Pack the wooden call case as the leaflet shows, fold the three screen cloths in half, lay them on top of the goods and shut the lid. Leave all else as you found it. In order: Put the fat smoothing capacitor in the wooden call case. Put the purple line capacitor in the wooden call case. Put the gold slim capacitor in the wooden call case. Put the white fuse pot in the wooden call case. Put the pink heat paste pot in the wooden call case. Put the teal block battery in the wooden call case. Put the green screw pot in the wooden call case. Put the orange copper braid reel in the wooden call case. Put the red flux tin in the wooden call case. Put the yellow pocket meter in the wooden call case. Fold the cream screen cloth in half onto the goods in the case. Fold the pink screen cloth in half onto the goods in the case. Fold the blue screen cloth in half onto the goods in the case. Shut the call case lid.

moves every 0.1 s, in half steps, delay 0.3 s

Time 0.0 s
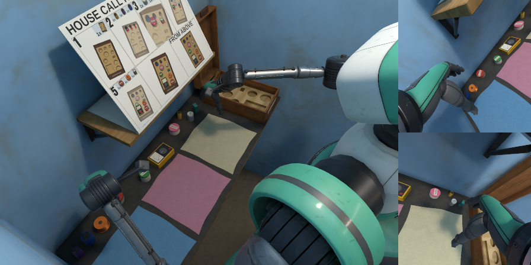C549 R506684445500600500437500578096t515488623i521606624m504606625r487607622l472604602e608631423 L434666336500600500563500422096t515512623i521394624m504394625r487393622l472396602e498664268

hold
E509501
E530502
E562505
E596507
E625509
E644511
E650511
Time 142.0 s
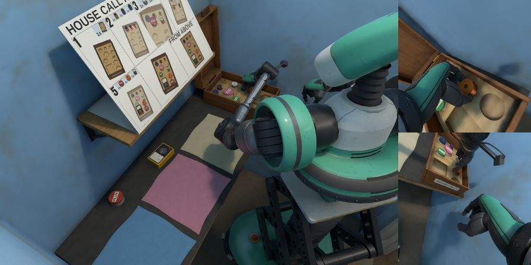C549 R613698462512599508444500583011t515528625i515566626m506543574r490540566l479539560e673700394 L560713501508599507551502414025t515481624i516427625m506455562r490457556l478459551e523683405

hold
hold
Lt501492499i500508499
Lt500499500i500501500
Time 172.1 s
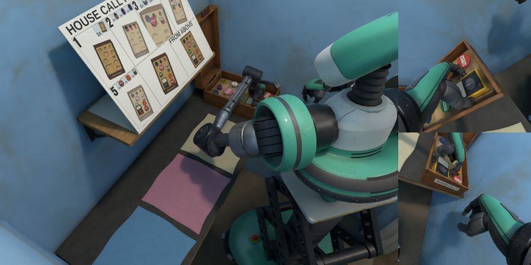C549 R613698462512599508444500583011t515528625i515566626m506543574r490540566l479539560e673700394 L560713478492599487450485414060t516491624i524416625m506416625r490458556l478459551e504680396

Lt500503500r500503503l501502505
Lr500501506l500501504
Ll500501503
Lr500501503l500500502
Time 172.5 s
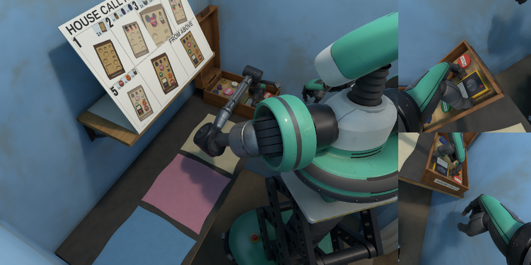C549 R613698462512599508444500583011t515528625i515566626m506543574r490540566l479539560e673700394 L560713478492599487450485414066t515494624i524412625m506413625r490459557l478459552e504680396

Lr500500502
Lr500500502l501500502
L500498503
Lr500500502l500500502
Ll500500502
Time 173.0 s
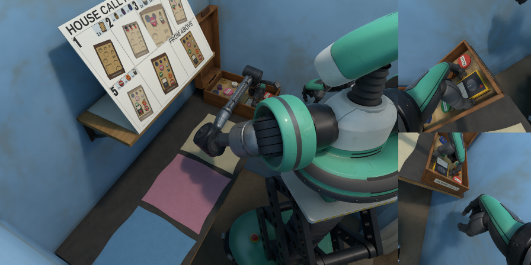C549 R613698462512599508444500583011t515528625i515566626m506543574r490540566l479539560e673700394 L560713478492599487450485414067t515494624i524412625m506412625r490460563l478461556e505680396

hold
Lr500500501
hold
L500494500
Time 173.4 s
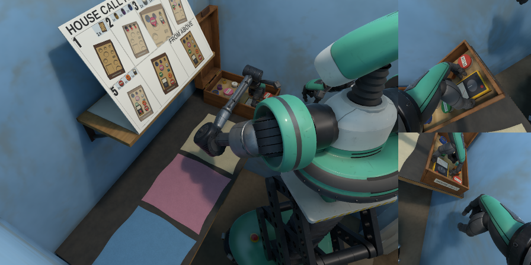C549 R613698462512599508444500583011t515528625i515566626m506543574r490540566l479539560e673700394 L560713478492599487450485414067t515494624i524412625m506412625r490460566l478461559e505680396

L502482501
L503466502
L503452502
L496446499500494500500
L481448492501486498500
R497500500 L467462481502476497500
